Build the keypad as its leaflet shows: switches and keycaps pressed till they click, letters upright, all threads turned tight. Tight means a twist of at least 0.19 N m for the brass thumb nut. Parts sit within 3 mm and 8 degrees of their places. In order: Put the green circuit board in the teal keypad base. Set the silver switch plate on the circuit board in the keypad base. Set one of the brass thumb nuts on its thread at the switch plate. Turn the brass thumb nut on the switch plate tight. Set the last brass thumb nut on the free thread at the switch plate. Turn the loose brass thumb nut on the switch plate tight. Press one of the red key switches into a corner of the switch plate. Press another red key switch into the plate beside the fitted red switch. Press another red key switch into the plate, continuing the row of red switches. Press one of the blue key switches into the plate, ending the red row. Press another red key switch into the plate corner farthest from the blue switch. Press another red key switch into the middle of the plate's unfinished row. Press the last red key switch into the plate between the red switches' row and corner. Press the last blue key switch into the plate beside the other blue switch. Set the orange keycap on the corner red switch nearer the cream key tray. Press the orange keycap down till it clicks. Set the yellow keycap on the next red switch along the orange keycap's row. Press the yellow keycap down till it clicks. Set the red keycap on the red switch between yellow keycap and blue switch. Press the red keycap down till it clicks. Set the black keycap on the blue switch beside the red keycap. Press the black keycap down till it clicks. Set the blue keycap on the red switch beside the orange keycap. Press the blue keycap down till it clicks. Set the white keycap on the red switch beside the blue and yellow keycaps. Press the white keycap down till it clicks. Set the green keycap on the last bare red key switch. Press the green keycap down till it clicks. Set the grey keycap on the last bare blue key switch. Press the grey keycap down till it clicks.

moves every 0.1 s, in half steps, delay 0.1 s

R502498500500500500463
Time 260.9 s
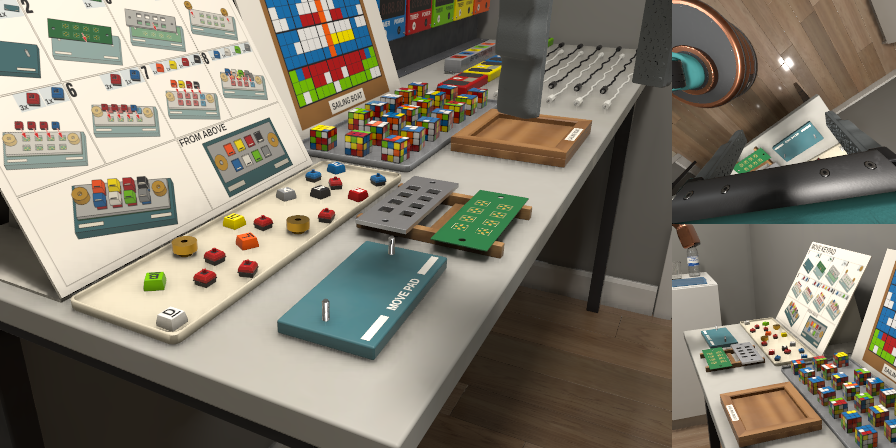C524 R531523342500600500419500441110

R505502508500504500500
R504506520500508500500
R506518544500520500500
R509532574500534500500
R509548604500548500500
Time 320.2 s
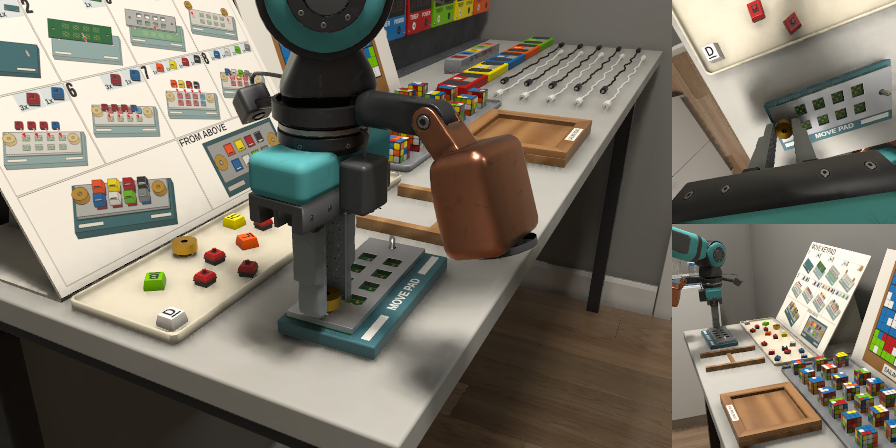C524 R494568364500600500571500570022

R502498500500646500500
R502498500500648500500
R502498500500650500500
R502498500500650500500
R502498500500650500500
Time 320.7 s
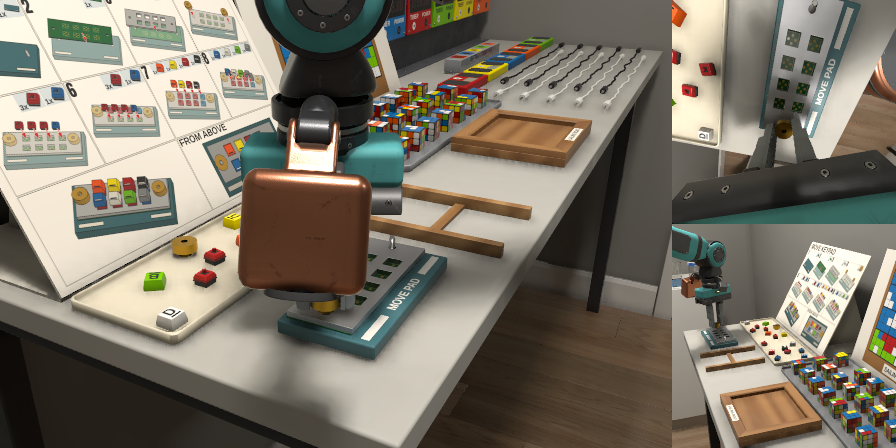C524 R494568364500600500597500476022

R502498500500650500500
R502498500500650500500
R502498500500650500500
R502498500502650500500
R502498500502650500500
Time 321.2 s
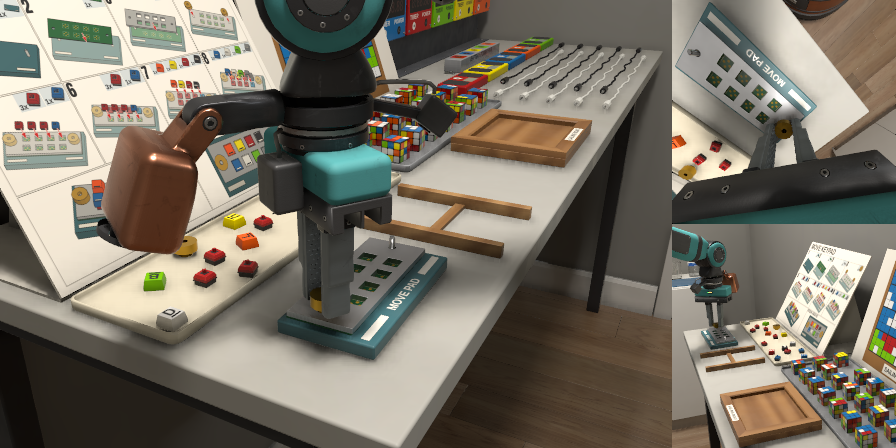C524 R494568364500600500529499404022

R502498500502650500500
R502498500500648500500
R502498500500648500500
R502498500502650500500
R502498500502650500500
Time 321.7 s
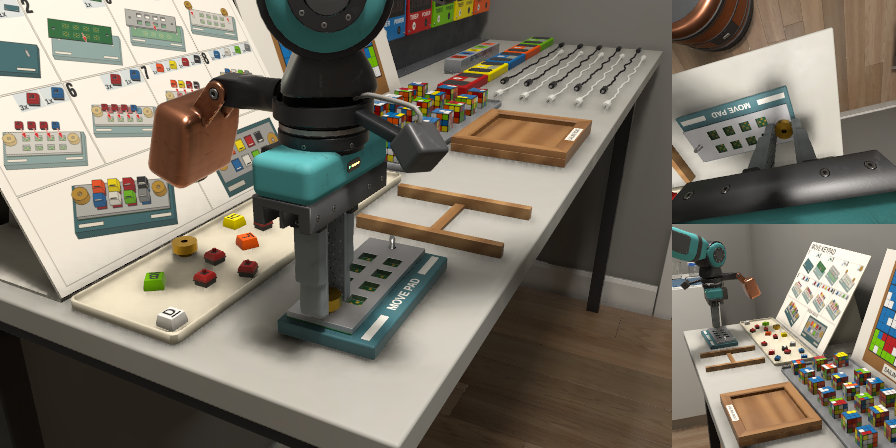C524 R494568364500600499433499426022

R502498500500650500500
R502498500500650500500
R502498500500650500500
R502498500500650500500
R502498500500650500500
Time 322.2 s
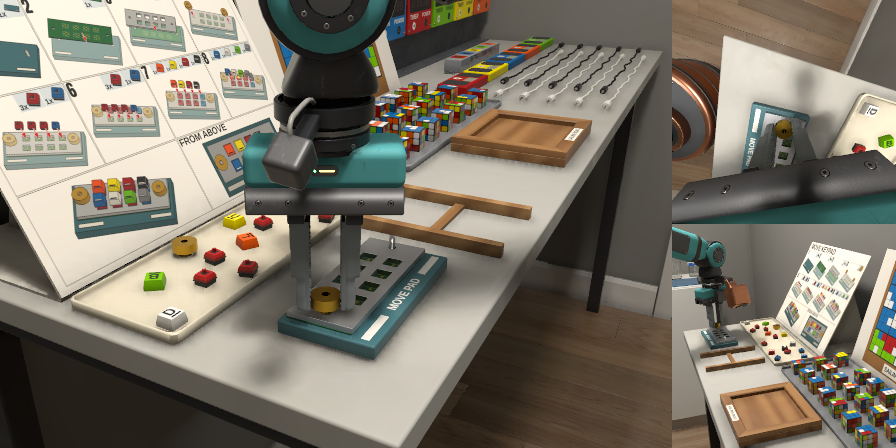C524 R494568364499600500402499520022

R502498500500650500500
R502498500500642500500
R502498500500614500500
R502498500500580500500
R502498500500546500500
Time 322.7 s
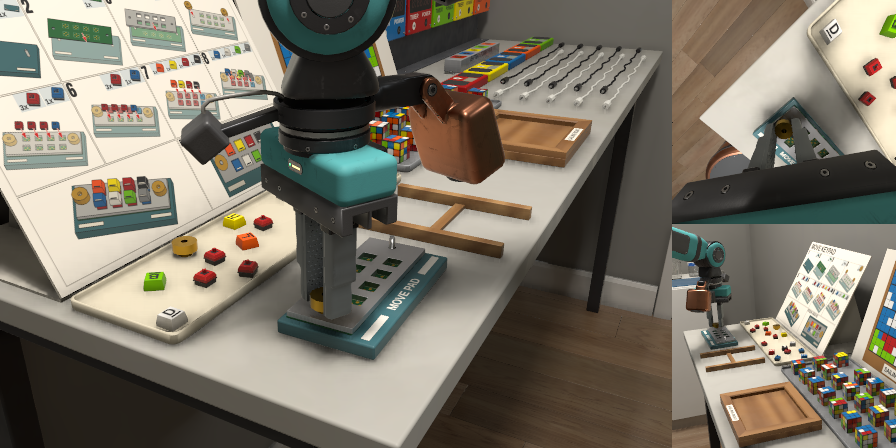C524 R494568364500600500453499588022

hold
hold
hold
hold
R502498500500500500510
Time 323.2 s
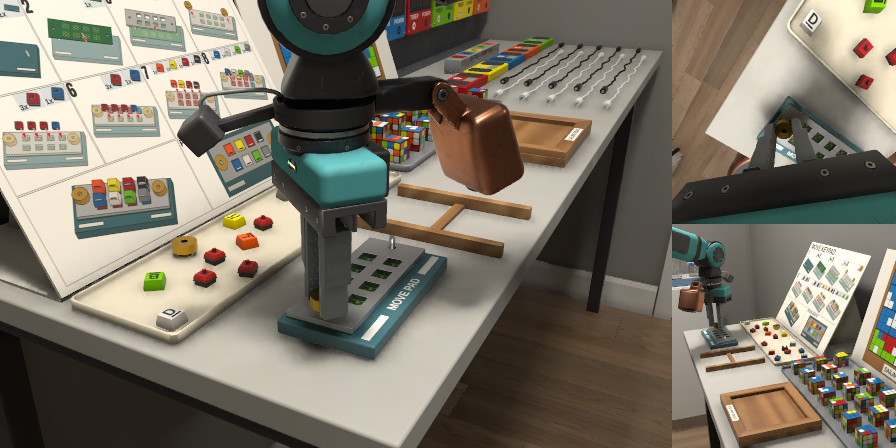C524 R494568364500600500462499593022

hold
hold
hold
hold
R504496500500472500500
R504496500500428500500
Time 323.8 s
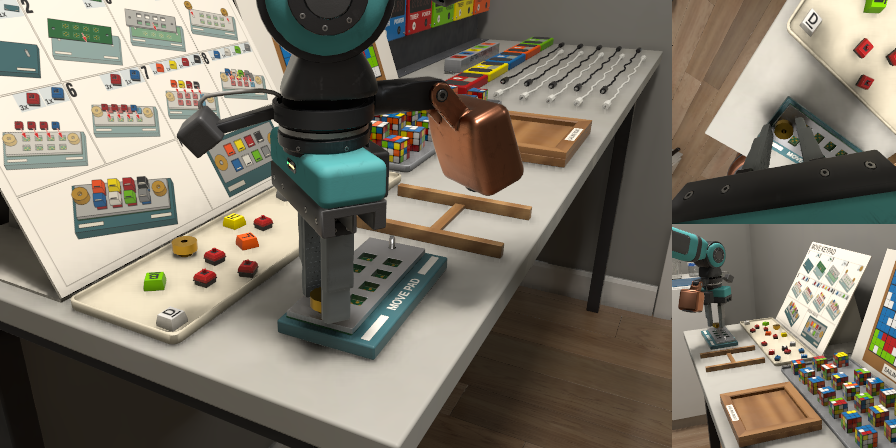C524 R494568364500600500460500591032

R502496500500388500500
R502496500500366500500
R502498500500356500500
R502498500500354500500
R502496500500352500500
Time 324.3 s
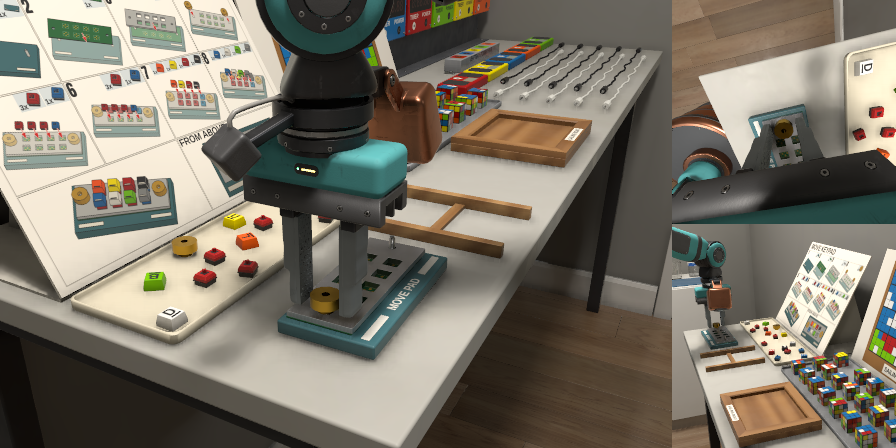C524 R494568364500600500408500538032

R502496500500352502500
R502496500500352502500
R504496500500354502500
R504496500500354500500
R504498498500354500500
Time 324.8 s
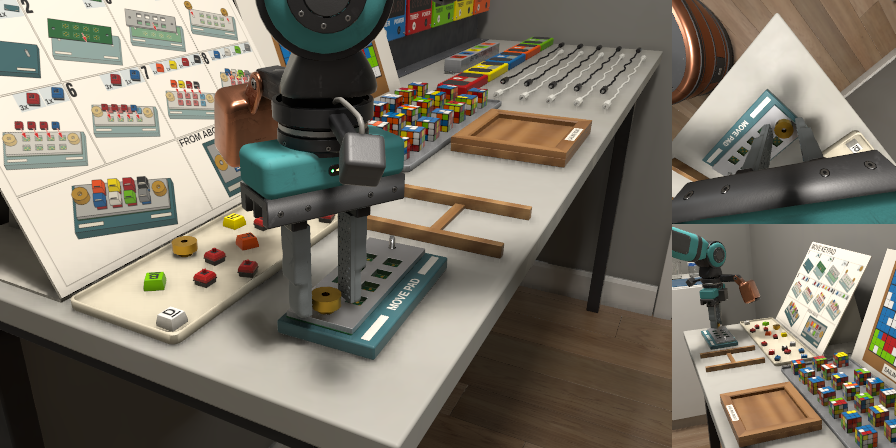C524 R494568364500600500425500434032

R502498500500352500500
R502498500500352500500
R502496500498354500500
R502496500498354500500
R502496500498354500500
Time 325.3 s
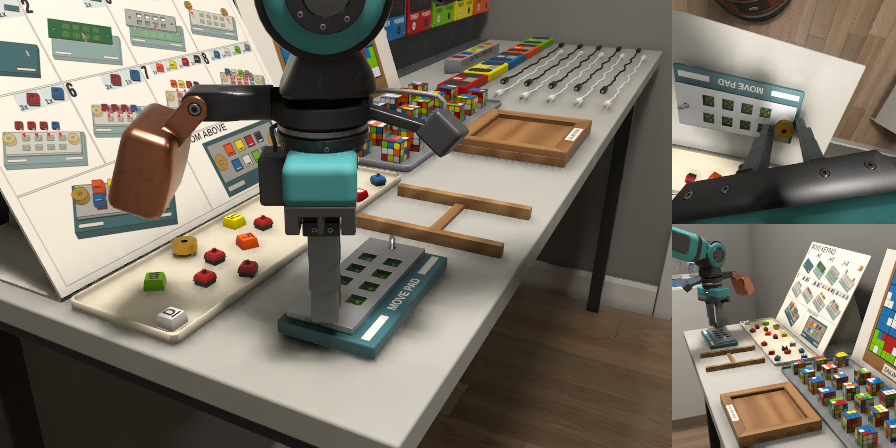C524 R494568364501600500517500401032

R502496500500352500500
R502498500500352500500
R502498500500352500500
R502498500498354500500
R502496500498354500500
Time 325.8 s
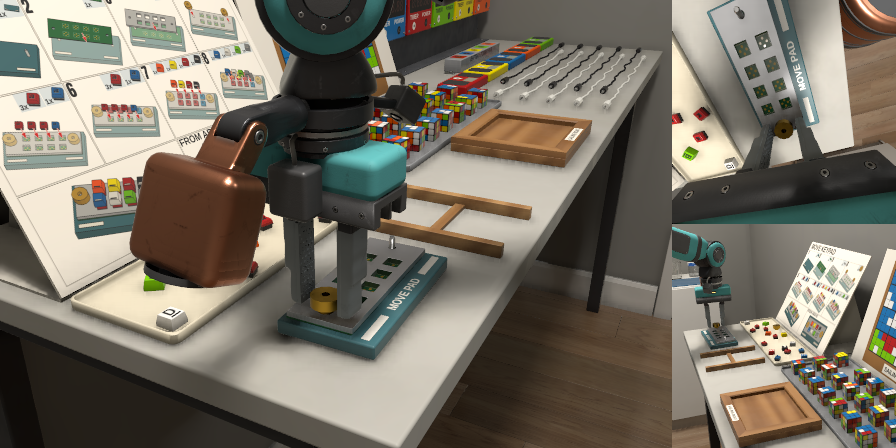C524 R494568364500600501593500463032

R502496500500354500500
R502496500500354500500
R502496500500352500500
R502498500500352500500
R502498500500362500500
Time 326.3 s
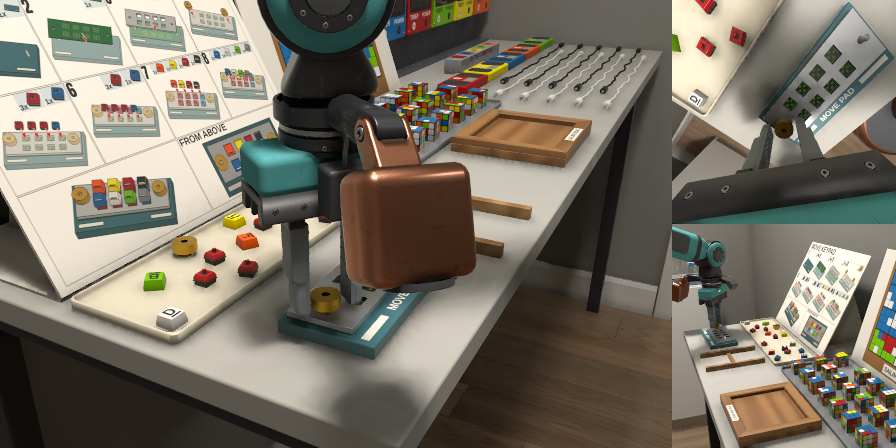C524 R494568364500600500581500559032

R502498500502390500500
R502496500502422500500
R502496500502456500500
R504496500500480500485
hold
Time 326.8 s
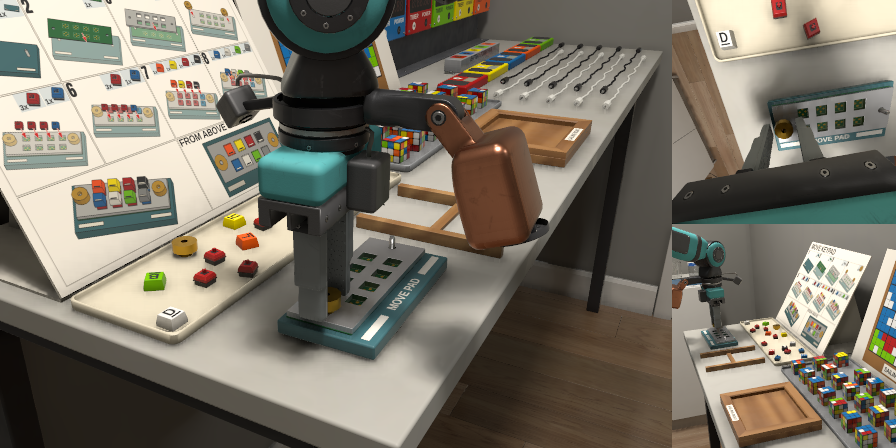C524 R494568364500600500539500592031

hold
hold
R502498500500514500500
R502498500500554500494
R502498500500598500500
R502498500500630500500
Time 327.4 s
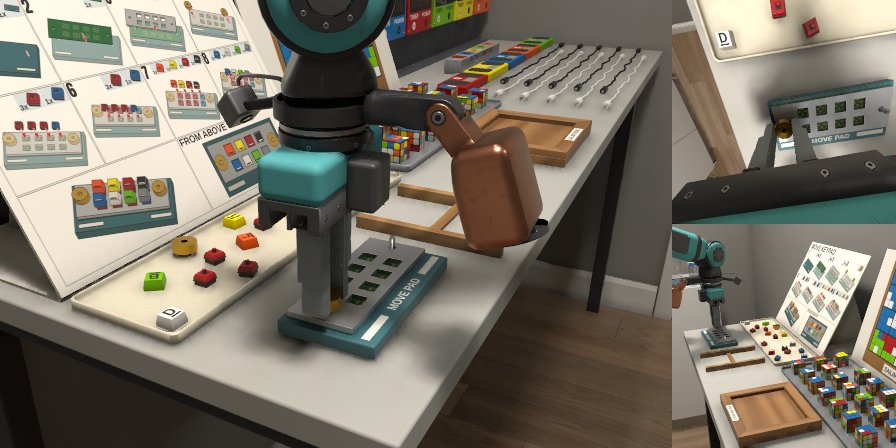C524 R494568364500600500552500586022

R502498500500644500500
R502498500500648500500
R502498500500648500500
R502498500500648500500
R502498500500650500500
